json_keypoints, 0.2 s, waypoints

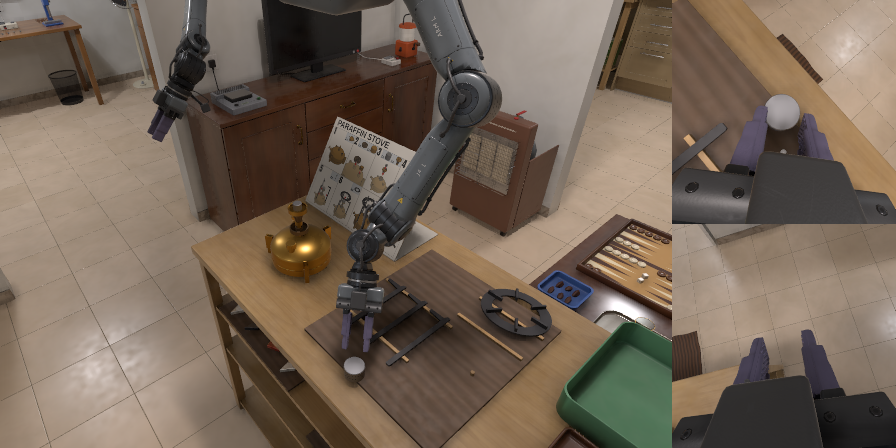R 412 -302 312, 64 -6 -76, -9 -100 0, 36. L 342 480 78, 49 41 -77, 64 -76 0, 34. Base. Camera 759 955 854, -50 -64 -59, -78 63 -2
{"right": {"points": [335.2, -295.0, 403.9, 414.8, -274.5, 312.2, 409.6, -329.9, 312.1]}, "left": {"points": [283.8, 431.1, 171.2, 359.4, 459.3, 78.4, 324.6, 500.5, 78.2]}, "base": [0.0, 0.0, 0.000]}

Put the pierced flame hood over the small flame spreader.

{"right": {"points": [335.5, -295.0, 404.1, 415.1, -274.6, 312.4, 409.9, -329.9, 312.4]}, "left": {"points": [286.7, 433.2, 164.2, 372.6, 449.2, 71.4, 317.3, 514.8, 71.2]}}
